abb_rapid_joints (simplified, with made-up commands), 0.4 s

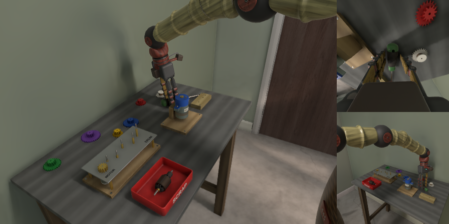R joints 30 71 12 35 -10 66 -73, 707 -444 27, -14 -11 -98, 74 -67 -4, 48. Torso joints 260. Camera 440 419 550, 26 -80 -55, -96 -29 -3
MoveAbsJ [30.1,71.4,12.2,35.0,-10.4,65.6,-73.4], v10, fine, tool0;
g_MoveTo 48.3;
Set_torso [259.7];

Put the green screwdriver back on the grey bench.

MoveAbsJ [30.1,68.5,12.0,36.4,-10.2,67.2,-73.8], v80, fine, tool0;
g_MoveTo 80.3;
